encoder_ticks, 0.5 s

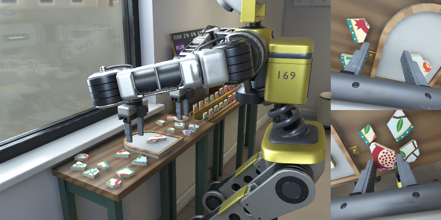R joints 90 44 -108 129 -101 77 100, 312 -140 71, 0 -1 -100, -23 -97 1, 35. L joints 79 30 -94 103 78 -83 67, 408 80 58, 0 0 -100, -13 -99 0, 56. Torso joints 274. Base. Camera -106 953 488, 39 -86 -32, -91 -40 -3
3074,2548,822,3521,896,2924,3188,35,2944,2384,984,3225,2937,1101,2815,56,274,0,0,2048

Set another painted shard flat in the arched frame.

3032,2256,885,3307,933,2945,3410,30,2974,2529,962,3094,2991,1150,1936,56,275,0,0,2048
